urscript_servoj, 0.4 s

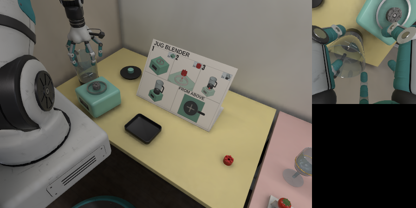R joints -49 42 94 0 44 -107, 437 439 216, 0 0 -100, -92 40 0, 109, tips 0 -65 147, 60 -19 147, 38 52 147, -34 47 146, -56 -18 147. Torso joints 830. Base. Camera 39 -332 718, 55 46 -70, 67 -74 3
servoj([-0.8609, 0.7366, 1.6371, -0.0014, 0.7630, -1.8726])
rq_move(79)
set_thumb([0.000, -0.065, 0.147])
set_index([0.060, -0.019, 0.147])
set_middle([0.038, 0.052, 0.147])
set_ring([-0.034, 0.047, 0.146])
set_little([-0.056, -0.018, 0.147])
set_torso([0.830])
set_base([0.000, 0.000, 0.0000])

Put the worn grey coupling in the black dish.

servoj([-0.8145, 0.6412, 1.8561, -0.0045, 0.6428, -1.7070])
rq_move(124)
set_thumb([0.000, -0.054, 0.147])
set_index([0.043, -0.013, 0.147])
set_middle([0.027, 0.038, 0.147])
set_ring([-0.026, 0.035, 0.146])
set_little([-0.042, -0.013, 0.147])
